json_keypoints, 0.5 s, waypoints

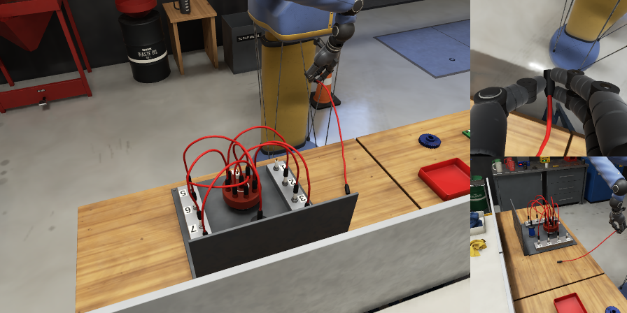R 450 -160 249, -40 -12 -91, -27 96 -1, 5, tips 0 -14 175, 15 11 177, -15 15 178. Base. Camera 1608 -845 1003, -71 20 -67, 30 95 -4
{"arm": {"points": [497.8, -145.3, 358.5, 453.7, -171.7, 249.3, 446.9, -147.5, 249.1], "thumb": [0.0, -14.5, 175.1], "index": [15.2, 11.4, 177.0], "middle": [-15.2, 14.9, 177.6]}, "base": [0.0, 0.0, 0.000]}

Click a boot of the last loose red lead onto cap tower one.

{"arm": {"points": [474.4, -205.5, 408.6, 429.6, -234.4, 300.6, 422.7, -215.7, 300.3], "thumb": [0.0, 18.2, 155.4], "index": [15.2, -14.2, 163.8], "middle": [-15.2, -14.1, 162.6]}, "base": [-0.2, 0.0, 0.000]}
